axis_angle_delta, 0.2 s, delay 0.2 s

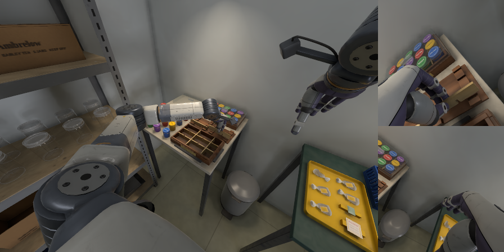R 519 0 335, 0 0 -100, 100 0 0, 96, tips 15 -12 123, 21 106 124, 4 106 125, -13 107 122, -28 104 102. L 638 262 59, 5 0 -100, -100 2 -5, 0, tips 15 -41 123, 23 -53 125, 6 -53 125, -10 -40 62, -18 -34 62. Base. Camera 115 54 543, 58 49 -65, 64 -77 0

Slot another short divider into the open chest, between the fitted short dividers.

right position: 0.0 0.0 0.0
left position: -1.8 0.6 2.7; rotation: -0.02 0.02 -1.00 13.5; gripper: 0.0; thumb: 0.6 -3.7 -2.2; index: -0.4 2.1 -1.1; middle: -0.1 2.1 -1.3; ring: 0.0 0.0 0.0; little: 0.1 -0.1 0.0
